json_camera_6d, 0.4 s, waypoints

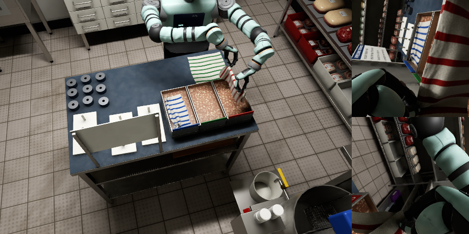R 285 -273 1327, 10 85 52, 98 -18 11, 0, tips 15 37 102, 17 49 104, 6 41 105. L 322 -132 1247, 11 86 49, 97 -19 11, 0, tips 12 -36 102, 16 -47 105, 4 -48 103. Base. Camera 2075, 0 -50 -87
{"right": {"position": [0.285, -0.273, 1.327], "rotation": [-0.183, -0.493, 0.851, 0.978, -0.182, 0.105], "gripper": 0.000, "thumb": [0.015, 0.037, 0.102], "index": [0.017, 0.049, 0.104], "middle": [0.006, 0.041, 0.105]}, "left": {"position": [0.322, -0.132, 1.247], "rotation": [-0.193, -0.466, 0.863, 0.975, -0.191, 0.115], "gripper": 0.000, "thumb": [0.012, -0.036, 0.102], "index": [0.016, -0.047, 0.105], "middle": [0.004, -0.048, 0.103]}, "base": [0.000, 0.000, 0.000]}

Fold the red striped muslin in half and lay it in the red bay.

{"right": {"position": [0.286, -0.273, 1.327], "rotation": [-0.184, -0.502, 0.845, 0.978, -0.181, 0.105], "gripper": 0.000, "thumb": [0.014, 0.048, 0.098], "index": [0.017, 0.041, 0.101], "middle": [0.004, 0.033, 0.101]}, "left": {"position": [0.322, -0.131, 1.248], "rotation": [-0.191, -0.471, 0.861, 0.976, -0.186, 0.115], "gripper": 0.000, "thumb": [0.014, -0.047, 0.098], "index": [0.016, -0.035, 0.100], "middle": [0.004, -0.048, 0.103]}, "base": [0.000, 0.000, 0.000]}
